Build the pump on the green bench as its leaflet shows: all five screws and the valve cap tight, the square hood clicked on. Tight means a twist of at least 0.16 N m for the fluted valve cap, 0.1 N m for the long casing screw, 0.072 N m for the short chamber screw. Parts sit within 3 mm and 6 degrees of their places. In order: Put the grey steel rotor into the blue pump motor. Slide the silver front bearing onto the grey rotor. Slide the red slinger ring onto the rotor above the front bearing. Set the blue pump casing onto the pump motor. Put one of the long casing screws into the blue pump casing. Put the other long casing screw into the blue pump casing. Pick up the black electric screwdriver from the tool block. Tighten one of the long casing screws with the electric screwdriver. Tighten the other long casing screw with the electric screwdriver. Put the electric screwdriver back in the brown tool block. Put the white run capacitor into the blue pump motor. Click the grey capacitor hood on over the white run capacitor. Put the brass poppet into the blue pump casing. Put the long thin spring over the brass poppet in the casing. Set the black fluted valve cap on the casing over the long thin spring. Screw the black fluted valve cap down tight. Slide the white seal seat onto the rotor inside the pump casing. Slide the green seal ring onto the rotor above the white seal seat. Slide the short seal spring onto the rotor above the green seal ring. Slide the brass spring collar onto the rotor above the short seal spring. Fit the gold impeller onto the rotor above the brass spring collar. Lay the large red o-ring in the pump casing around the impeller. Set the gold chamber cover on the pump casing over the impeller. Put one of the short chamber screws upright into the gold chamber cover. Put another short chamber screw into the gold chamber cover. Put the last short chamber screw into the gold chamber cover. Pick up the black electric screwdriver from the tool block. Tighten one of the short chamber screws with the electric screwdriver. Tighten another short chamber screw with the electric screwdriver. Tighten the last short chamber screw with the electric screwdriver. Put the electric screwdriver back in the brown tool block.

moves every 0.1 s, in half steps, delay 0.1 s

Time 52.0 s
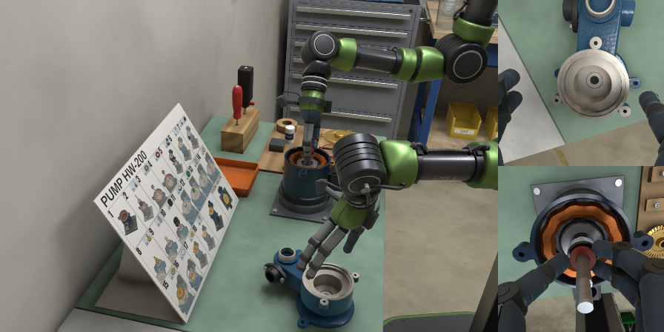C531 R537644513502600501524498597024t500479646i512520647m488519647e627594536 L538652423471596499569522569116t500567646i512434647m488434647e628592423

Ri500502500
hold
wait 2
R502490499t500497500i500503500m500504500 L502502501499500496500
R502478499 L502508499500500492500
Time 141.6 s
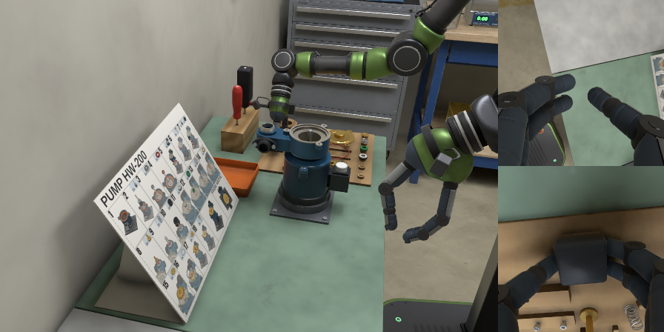C531 R523677580500600500524500597040t500472645i512529647m488529647e607602570 L557610392464591477416480551013t500515645i512486647m488485647e641613445

R502470499
R503446497
R508426486
R516412469
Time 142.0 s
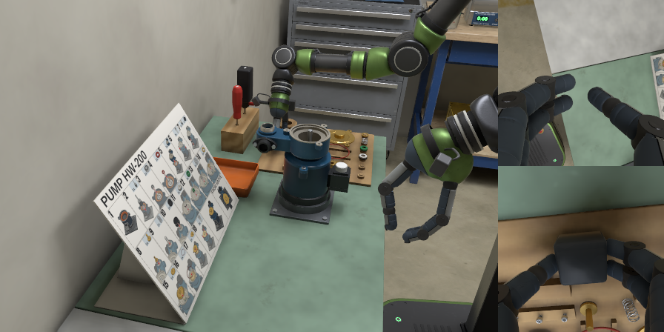C531 R523670579500600500524500597040t500472645i512529647m488529647e609603569 L557610392464591477416480551013t500515645i512486647m488485647e641613445

R528406447
R540402428
R545400415
R547400407
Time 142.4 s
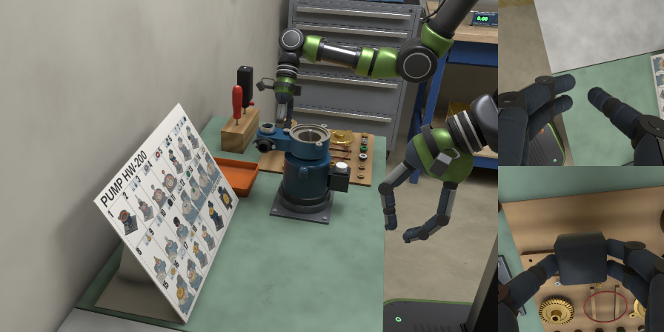C531 R528654569499600500524500597040t500472645i512529647m488529647e616607564 L557610392465591477416480551013t500515645i512486647m488485647e641613445

R548402405
R549402405
R549404405
R549406405
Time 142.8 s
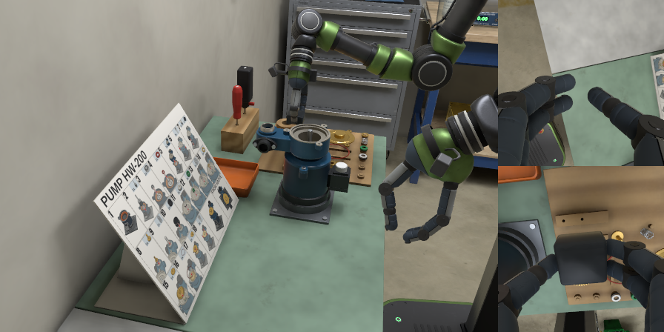C531 R535639555499600501524500597040t500472645i512529647m488529647e622609559 L557610392465591477416480551013t500515645i512486647m488485647e641613445

R551418400
R554436394
R558458387
R562478380
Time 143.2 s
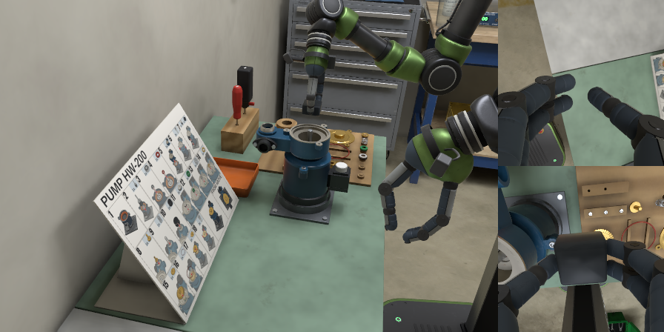C531 R544626537500600501524499597040t500472645i512529647m488529647e625610554 L557610392465591477416480551013t500515645i512486647m488485647e641613445

R563496378
R560508379
R554526396
R541544422
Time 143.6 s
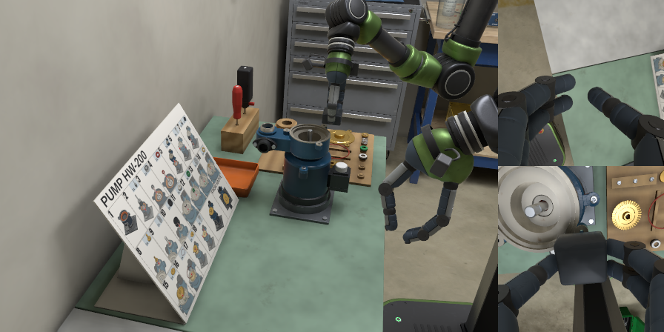C531 R555626514500600501524499597040t500472645i512529647m488529647e632611551 L557610392465591477416480551013t500515645i512486647m488485647e641613445

R527560451
R514570477
R506568493
R504554501
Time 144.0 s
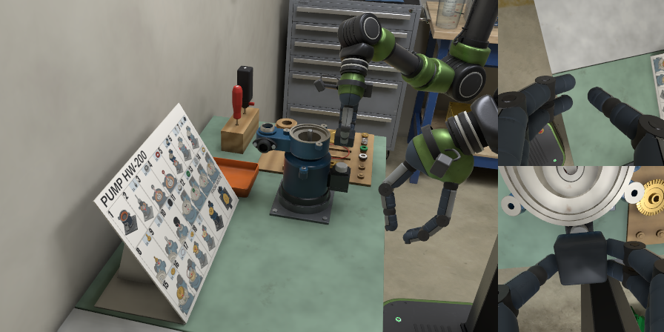C531 R558635508500600501524499597040t500472645i512529647m488529647e638612551 L557610392464591477416480551013t500515645i512486647m488485647e641613445

R504534501
R502516501
hold
hold
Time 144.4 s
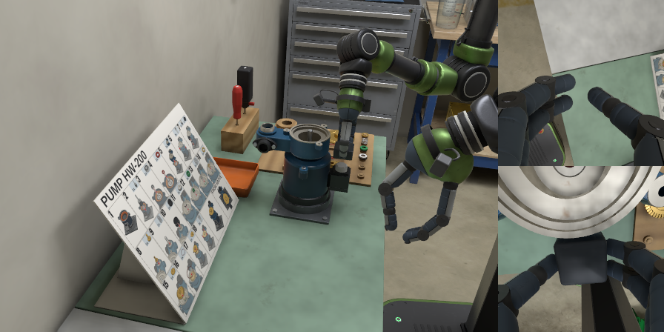C531 R558641508500600500524500597040t500472645i512529647m488529647e640613552 L557610392464591477416480551013t500515645i512486647m488485647e641613445

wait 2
R502500501501498498500
R502502499503498495500
R502506499
R502510501
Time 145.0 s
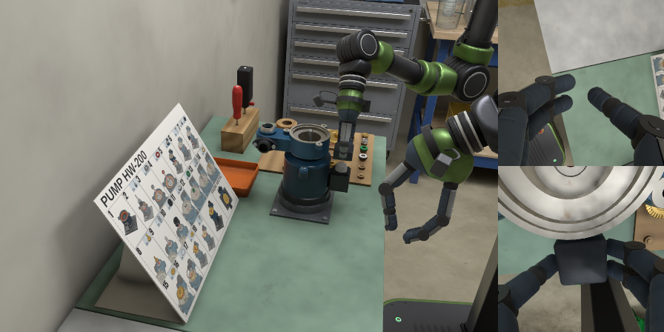C531 R558642508502600501523498597040t500472645i512529647m488529647e638612552 L557610392464591477416480551013t500515645i512486647m488485647e641613445

R502512501
R502514501
R502514501
R501514502
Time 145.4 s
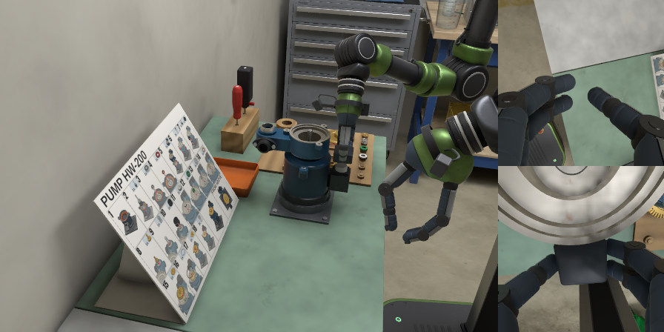C531 R558644508503600502523498597040t500472645i512529647m488529647e639612552 L557610392464591477416480551013t500515645i512486647m488485647e641613445

R501514502
R501514502
R502514501
R502514501
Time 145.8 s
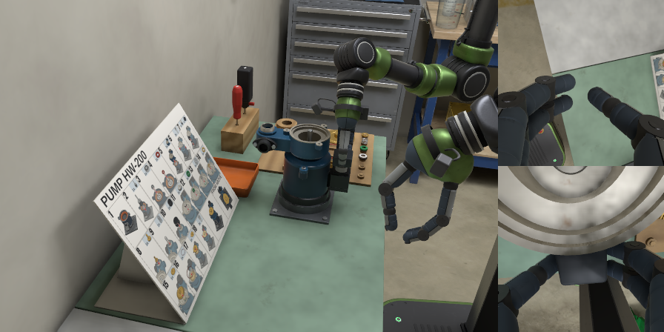C531 R558647508503600502523498597040t500472645i512529647m488529647e639613552 L557610392464591477416480551013t500515645i512486647m488485647e641613445

R504514501
R504514501
R504512501
R502512501
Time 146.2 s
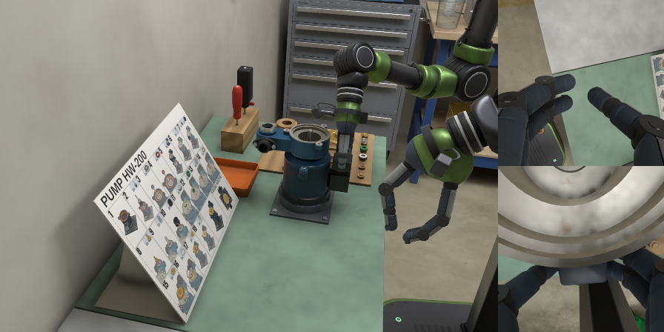C531 R558649508503600502523498597040t500472645i512529647m488529647e640613552 L557610392464591477416480551013t500515645i512486647m488485647e641613445

R501512502
R501514502
R501514502
R502514501t500516495i500484496m500485496
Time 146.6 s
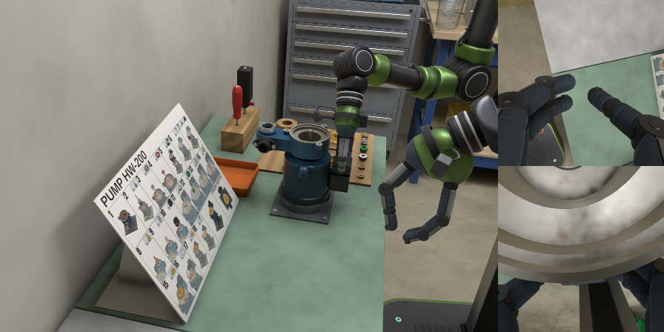C531 R558652508503600502523498597040t500472645i512529647m488529647e641613552 L557610392464591477416480551013t500515645i512486647m488485647e641613445

Rt500506499i500494499m500494499
Rt500499500i500501500m500501500
R502504501t500498500i500502500m500502500
Rt500497500i500503500m500503500
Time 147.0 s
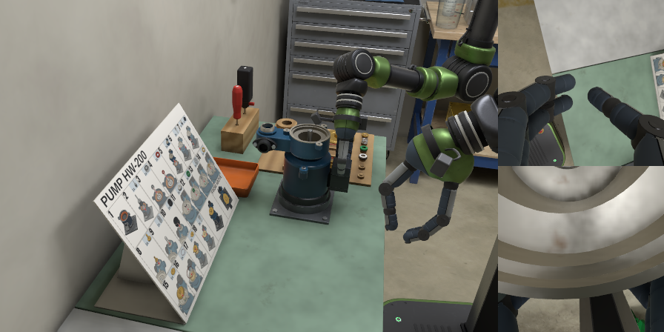C531 R558653508502600502523498597043t500470645i512531647m488531647e641613552 L557610392464591477416480551013t500515645i512486647m488485647e641613445

Rt500496500i500504500m500504500
Rt500494500i500505500m500505500
Rm500503500
Ri500502500
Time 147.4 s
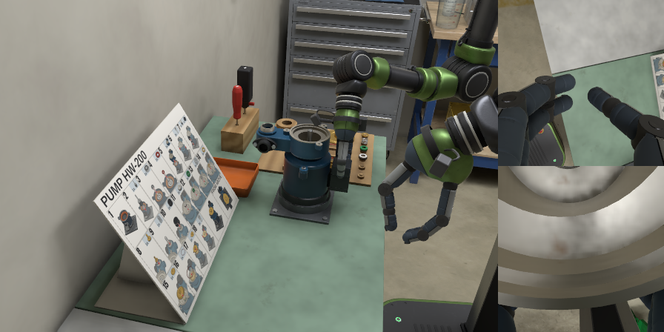C531 R558653508503600502523498597054t500464645i512536647m488535647e641613552 L557610392464591477416480551013t500515645i512486647m488485647e641613445

hold
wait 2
R502486501
R502470501
R502444501
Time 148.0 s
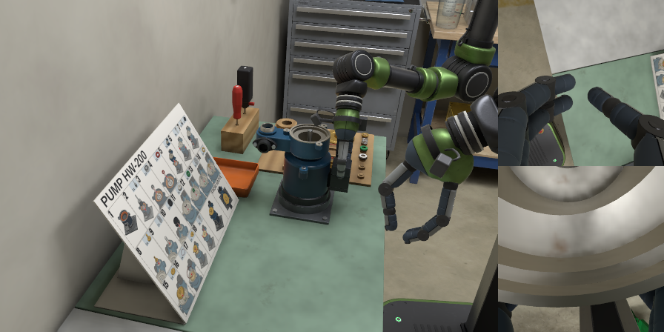C531 R558652508503600502523498597055t500463645i512536647m488535647e641613552 L557610392464591477416480551013t500515645i512486647m488485647e641613445

R501424502
R501410504
R501406511t500504501i500496500m500496500
R498410531500504500500t500511501i500488500m500488500
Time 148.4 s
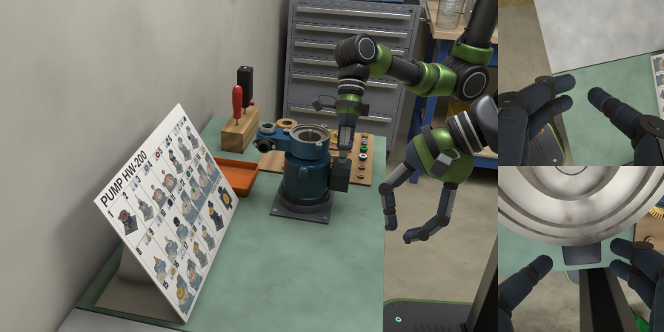C531 R558638508502600502524498597054t500464645i512535647m488535647e637612551 L557610392464591477416480551013t500515645i512486647m488485647e641613445

R494420554500508500500t500512500i500488500m500488500
R487442588500514500500t500513500i500488500m500488500
R483464611500516500500t500506500i500495500m500496500
R483488628500520500500t500506498i500495499m500495499
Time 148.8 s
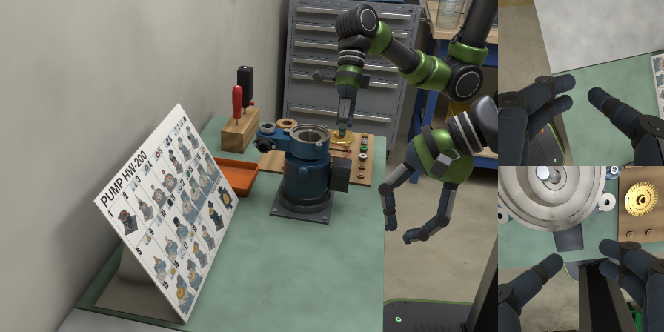C531 R556627520502600501530499595027t500478646i512522647m488522647e634612552 L557610392464591477416480551013t500515645i512486647m488485647e641613445

R482508632499520502500t500504500i500496500m500496500
R483532628499520502500t500504500i500495500m500495500
R483554620501518502500t500501500i500499500m500499500
R486574610502516501500t500509497i500492498m500492498
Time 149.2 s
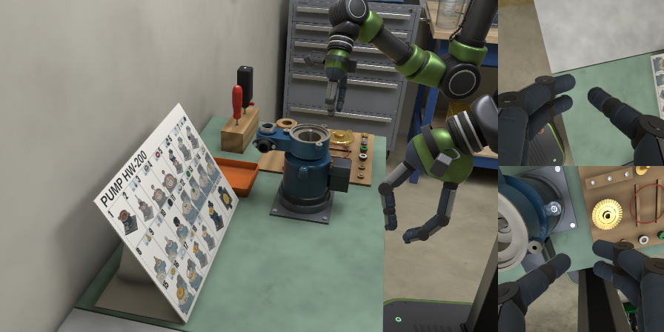C531 R552631542501600500541500591019t500482645i512518647m488518647e637612556 L557610392464591477416480551013t500515645i512486647m488485647e641613445

R486588602501516502500t500500501i500499500m500499500
R487596598501516502500t500505499i500495499m500496499
R487598598501516502500t500497502i500501501m500502501
R488596594501514502500
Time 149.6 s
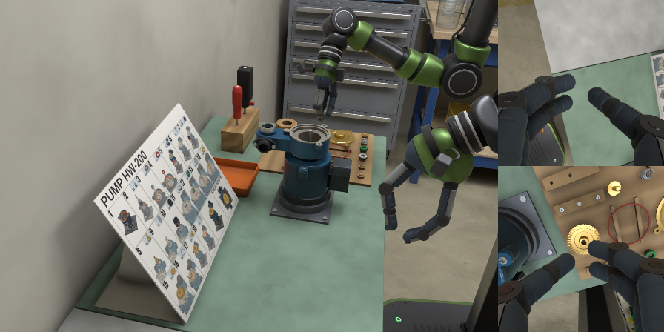C531 R550644557501600500548500588011t500486645i512514646m488514646e639613557 L557610392464591477416480551013t500515645i512486647m488485647e641613445

R487590588501514502500t500497501
R490572570501512502500
R493552550
R497528528
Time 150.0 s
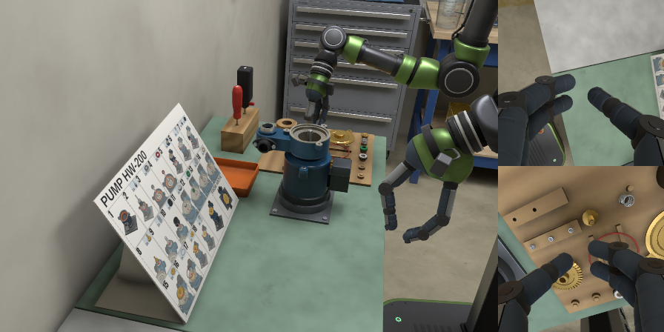C531 R548659572500600499555500583015t500483646i512515647m488516647e638612559 L557610392464591477416480551013t500515645i512486647m488485647e641613445

R501512513502502501500
hold
hold
hold
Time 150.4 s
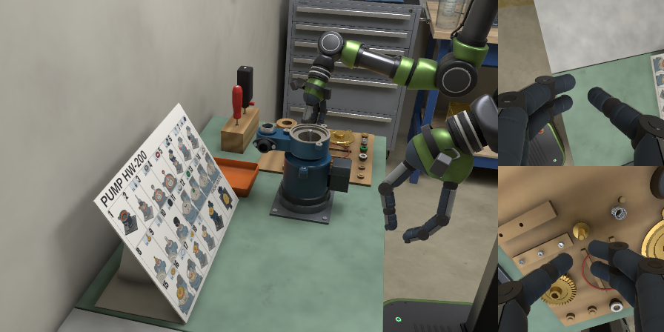C531 R547661574500600500556500583015t500483646i512515647m488516647e638612559 L557610392464591477416480551013t500515645i512486647m488485647e641613445

R500514500
R500532500
R502552501
R502562501t500505500i500496500m500496500
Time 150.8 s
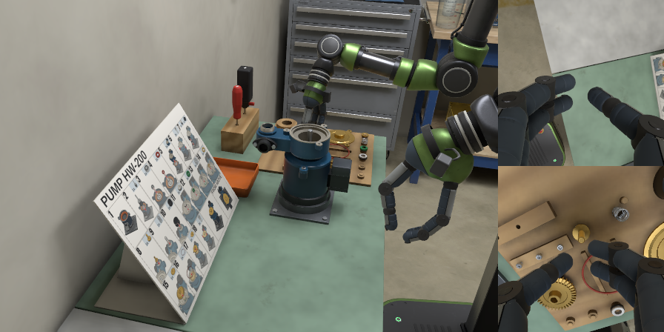C531 R547667574500600500556500583015t500483646i512515647m488516647e638612559 L557610392464591477416480551013t500515645i512486647m488485647e641613445

R504554499i500495500m500495500
R502536501t500506500i500495500m500495500
R502518501t500506500i500495500m500495500
Rt500506500i500495500m500495500
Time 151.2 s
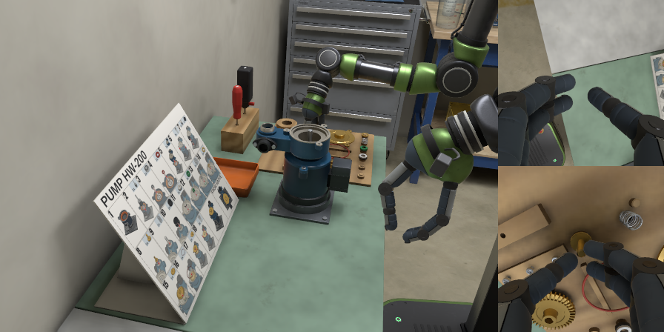C531 R547673574500600500556500583003t500490646i512510647m488510647e638612559 L557610392464591477416480551013t500515645i512486647m488485647e641613445

Rt500501500i500499500m500495500
Rm500495500
Rt500505498i500495498m500498499
Rt500507497
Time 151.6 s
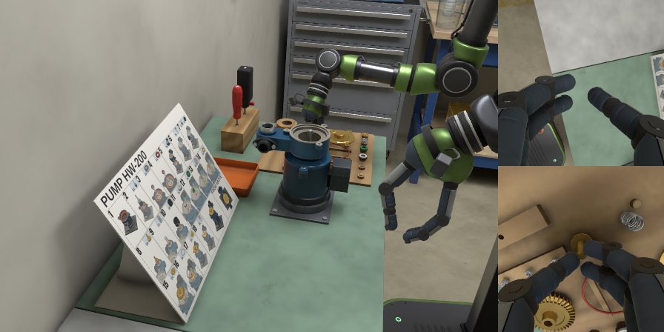C531 R547673574500600500556500583000t500491646i512511647m488505647e638612559 L557610392464591477416480551013t500515645i512486647m488485647e641613445

Ri500494498m500499499
Ri500493498
R502496501i500494498
R502488501
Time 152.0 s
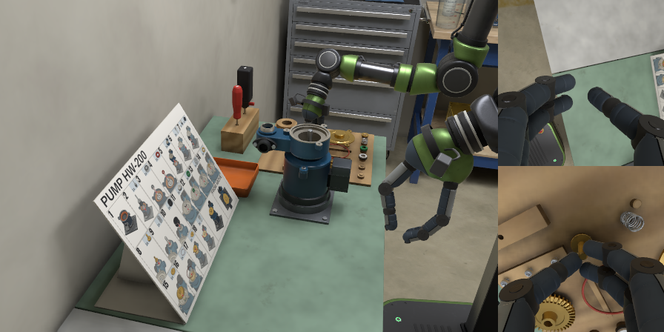C531 R547673574500600500556500583000t500492645i512511648m488505646e638612559 L557610392464591477416480551013t500515645i512486647m488485647e641613445

R502472499
R501452498
R495434488
R486420476
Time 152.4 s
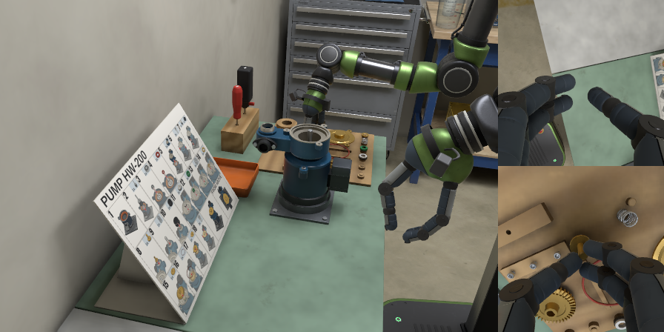C531 R547665573500600500556500583000t500492645i512511648m488505646e639612559 L557610392464591477416480551013t500515645i512486647m488485647e641613445

R474414456
R462412439
R454412424
R450412415
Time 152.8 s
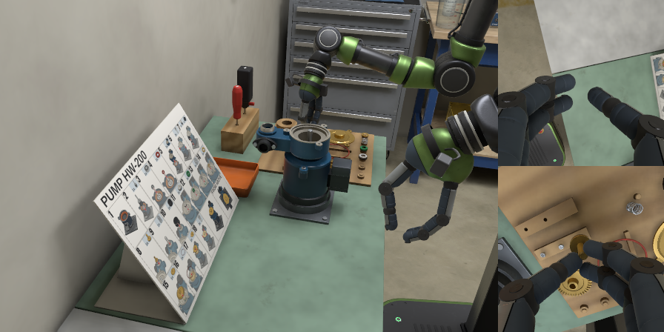C531 R540650562500600501556500583000t500493645i512511648m488505646e634612559 L557610392464591477416480551013t500515645i512486647m488485647e641613445

R447410412
R447410412
R447410412t500504499i500493497
R447412412
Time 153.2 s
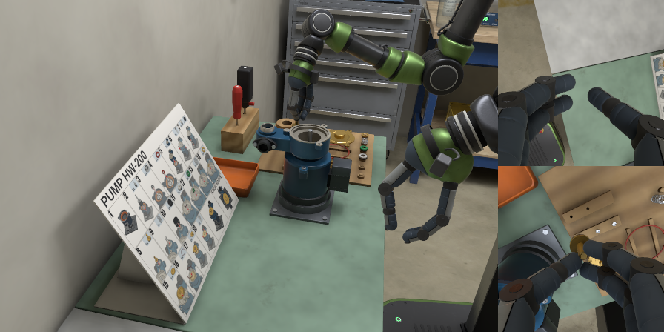C531 R531635547500600501556499583000t500492645i512511648m488505646e623610557 L557610392464591477416480551013t500515645i512486647m488485647e641613445

R447412412
R447414412
R446424407
R444438405
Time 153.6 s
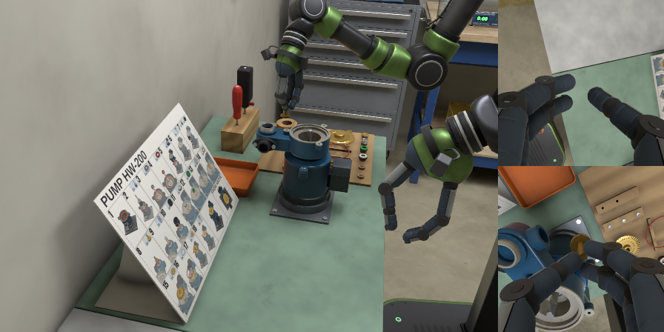C531 R522623534500600501556499583000t500492646i512511648m488505646e610605553 L557610392465591477416480551013t500515645i512486647m488485647e641613445

R447462410
R456488424
R469510446
R483520471
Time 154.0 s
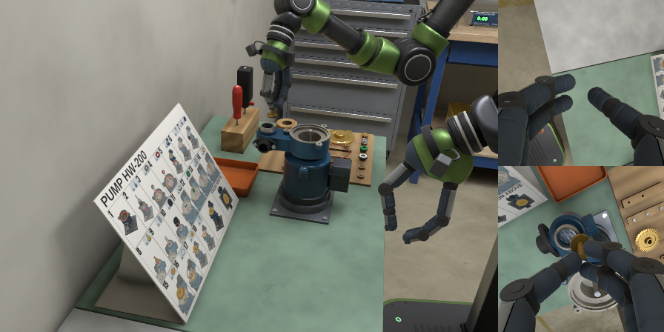C531 R513620519500600501556499583000t500492646i512511648m488505646e601600547 L557610392465591477416480551013t500515645i512486647m488485647e641613445

R493518488
R501510498
hold
hold
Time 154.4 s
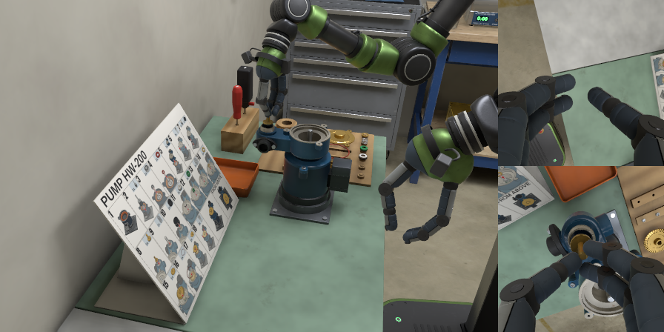C531 R513622518500600500556500583000t500492646i512511648m488505646e601600547 L557610392464591477416480551013t500515645i512486647m488485647e641613445

hold
hold
R500500500505500497500
R499502498508500494500
R499506498508500494500
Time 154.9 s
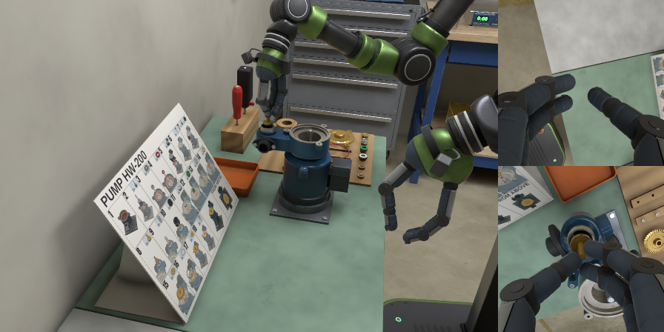C531 R513622518502600502556497583000t500492646i512511648m488505646e600599546 L557610392464591477416480551013t500515645i512486647m488485647e641613445

R500508500
R502512501502500499500
R504512501
R504512501
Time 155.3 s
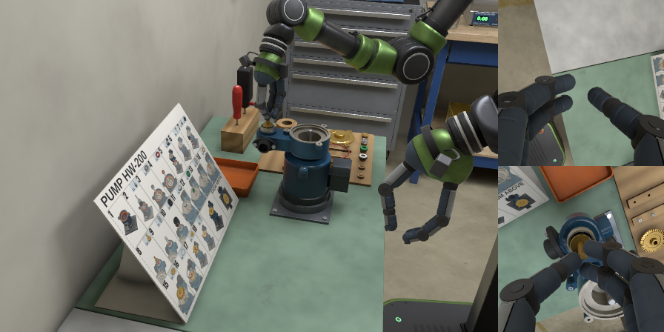C531 R512624518503600505556494583000t500492646i512511647m488505646e600599546 L557610392464591477416480551013t500515645i512486647m488485647e641613445

R503512503
R501514502
R501514502
R502514501t500503499
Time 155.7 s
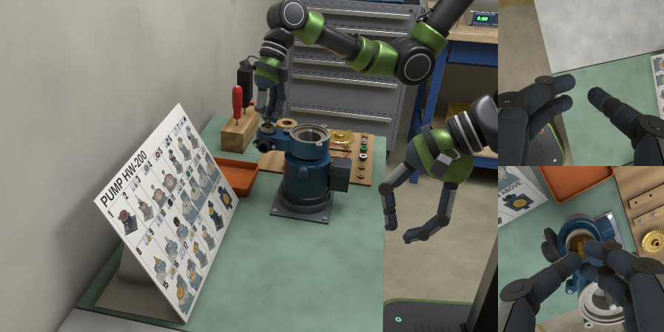C531 R512627518503600505556494583000t500492646i512511647m488505646e600599546 L557610392464591477416480551013t500515645i512486647m488485647e641613445

R502510501t500501500i500497499
Rt500499500i500501500
Rt500498500i500502500m500502500
Rt500497500i500503500m500504500
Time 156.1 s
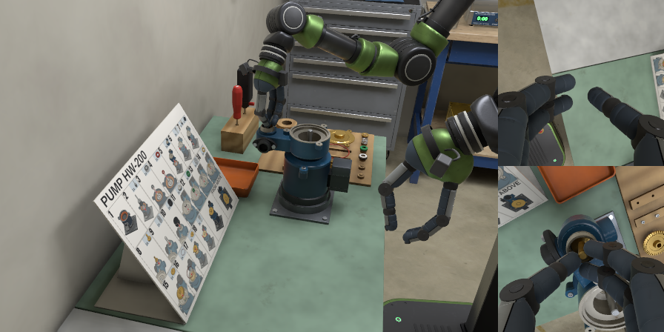C531 R512628518503600505556494583002t500490646i512513648m488506646e601599546 L557610392464591477416480551013t500515645i512486647m488485647e641613445

Rt500496499i500504499m500505500
Rt500494499m500507500
Ri500501500m500506501
hold
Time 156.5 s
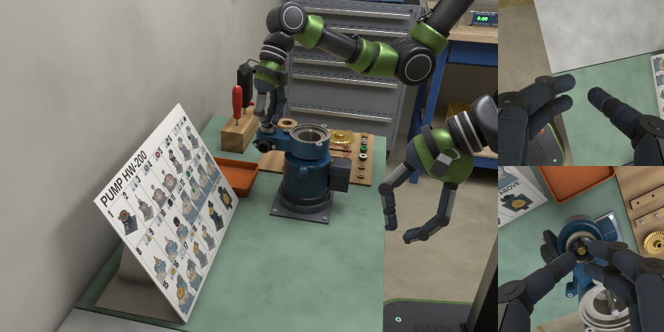C531 R512628518503600505556494583012t500485645i512516647m488512646e601599546 L557610392464591477416480551013t500515645i512486647m488485647e641613445

Ri500499500
hold
Rm500501500
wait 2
R503492503t500497500i500503499m500504500
R503484503
R503466503i500503500
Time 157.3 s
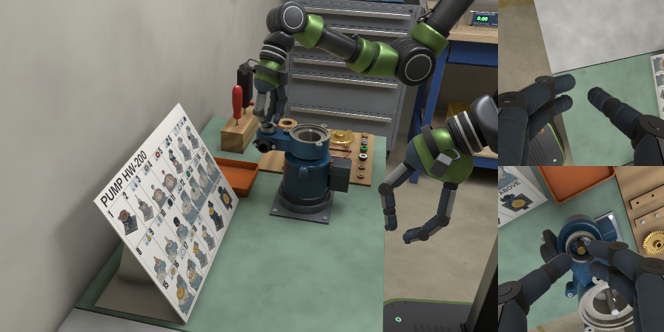C531 R512627518503600505556494583017t500482645i512516646m488517646e601599546 L557610392464591477416480551013t500515645i512486647m488485647e641613445

R506454508t500500501i500501500m500501500
R514456524500504500500t500501500
R525472548500508500500
R539504574498510499500
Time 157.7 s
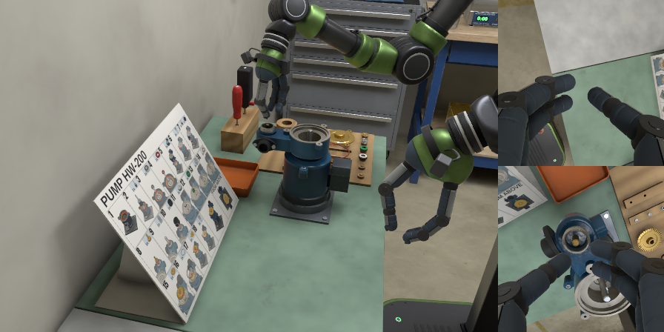C531 R514621521503600505557494582018t500482645i512517646m488518646e600599547 L557610392464591477416480551013t500515645i512486647m488485647e641613445

R548530593498512501500
R555552605498514501500
R557562608498516501500
R557568606499516502500
